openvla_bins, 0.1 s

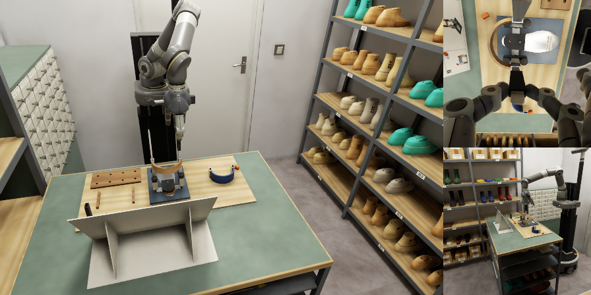R -169 -60 1097, -6 82 56, -26 -56 79, 20, tips 0 -23 176, 30 95 176, 0 21 178, -30 94 176. Base. Camera 858, 4 -84 -55

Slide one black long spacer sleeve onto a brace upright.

127 135 132 128 128 128 8 128 128 128 128 128 128 128 128 128 128 128 128 128 128 128
